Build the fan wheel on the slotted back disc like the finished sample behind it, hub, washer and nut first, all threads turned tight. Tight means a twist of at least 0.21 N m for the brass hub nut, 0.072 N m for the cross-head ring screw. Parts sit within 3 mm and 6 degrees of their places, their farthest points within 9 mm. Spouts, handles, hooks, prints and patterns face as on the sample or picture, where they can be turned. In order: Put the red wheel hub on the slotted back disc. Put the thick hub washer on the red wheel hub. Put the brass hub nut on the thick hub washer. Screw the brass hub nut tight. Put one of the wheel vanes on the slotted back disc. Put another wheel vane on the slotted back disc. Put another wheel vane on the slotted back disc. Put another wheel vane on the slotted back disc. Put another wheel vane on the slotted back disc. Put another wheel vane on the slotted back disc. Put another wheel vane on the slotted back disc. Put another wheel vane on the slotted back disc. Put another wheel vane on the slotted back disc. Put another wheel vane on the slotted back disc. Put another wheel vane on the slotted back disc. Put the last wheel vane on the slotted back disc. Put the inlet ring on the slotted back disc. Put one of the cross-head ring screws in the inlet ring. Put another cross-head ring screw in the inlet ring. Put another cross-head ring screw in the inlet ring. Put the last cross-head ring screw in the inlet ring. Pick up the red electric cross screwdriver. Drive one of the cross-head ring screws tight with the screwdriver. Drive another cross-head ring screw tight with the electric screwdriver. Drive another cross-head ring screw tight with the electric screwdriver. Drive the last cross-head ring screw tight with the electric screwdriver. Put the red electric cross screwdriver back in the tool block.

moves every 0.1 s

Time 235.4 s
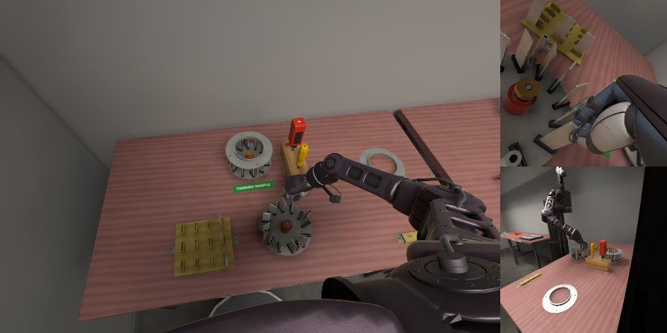C557 R534679332498600499400498502000t513533604i520544606m505545606r491535547l482535543e583598286 E486556

R503502494506498505500
R502502495505497504500
R500502497503496502500
R499501499501496500500
hold
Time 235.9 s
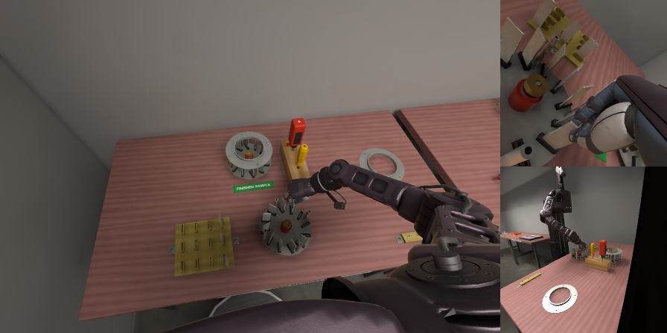C557 R535680330493600505400493496000t513533604i520544606m505544605r491535547l482535543e584599284 E486556

hold
R500500499
Rt501509497i499493498m500496498r500501500
Rt500503499i500498499m500499499r500501500
Rt500499500i500501500m500501500r500499500
